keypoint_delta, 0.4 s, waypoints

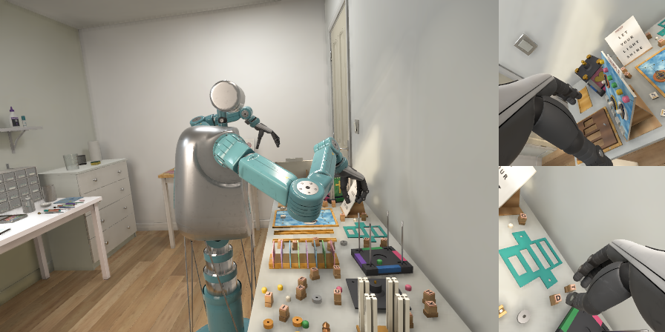R 351 328 1028, -1 100 0, 98 1 19, 22, tips 15 29 124, 21 66 127, 4 65 125. L 89 173 1645, 0 100 0, -100 0 -4, 96, tips 15 12 123, 21 -106 124, 4 -106 125. Base. Camera 507, -1 17 99, 100 8 0

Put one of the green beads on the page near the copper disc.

R508483433501500485493500525t500499500i500499498m500501500 L500500500
